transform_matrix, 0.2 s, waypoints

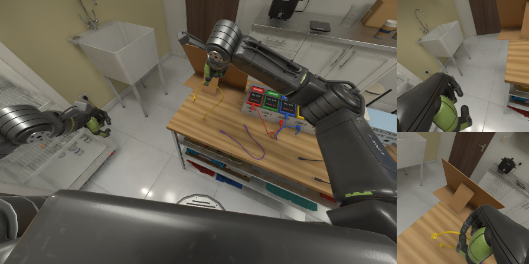R 542 30 273, 2 19 -98, 99 -16 -1, 0, tips 18 38 107, 19 51 108, 7 45 64, -10 43 56, -22 42 52. L 330 371 196, 10 -23 -97, -91 -42 0, 10, tips 18 -29 107, 18 -65 108, 6 -43 74, -10 -40 66, -22 -39 60. Base. Head 7 57. Camera 92 11 603, 54 7 -84, 12 -99 0
right matrix: 0.154 0.988 0.023 0.542 0.970 -0.156 0.187 0.030 0.188 -0.006 -0.982 0.273; gripper: 0.000; thumb: 0.018 0.038 0.107; index: 0.019 0.051 0.108; middle: 0.007 0.045 0.064; ring: -0.010 0.043 0.056; little: -0.022 0.042 0.052
left matrix: 0.410 -0.906 0.102 0.330 -0.876 -0.423 -0.230 0.371 0.252 0.005 -0.968 0.196; gripper: 0.010; thumb: 0.018 -0.029 0.107; index: 0.018 -0.065 0.108; middle: 0.006 -0.043 0.074; ring: -0.010 -0.040 0.066; little: -0.022 -0.039 0.060
base: 0.000 0.000 0.000
head: 0.122 0.991

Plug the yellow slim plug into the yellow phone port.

right matrix: 0.052 0.999 0.002 0.531 0.981 -0.052 0.187 0.031 0.187 -0.007 -0.982 0.310; thumb: 0.018 0.043 0.104; index: 0.020 0.047 0.106; middle: 0.007 0.045 0.063
left matrix: 0.410 -0.906 0.104 0.330 -0.877 -0.423 -0.230 0.371 0.252 0.003 -0.968 0.196; ring: -0.010 -0.040 0.067; little: -0.021 -0.039 0.060
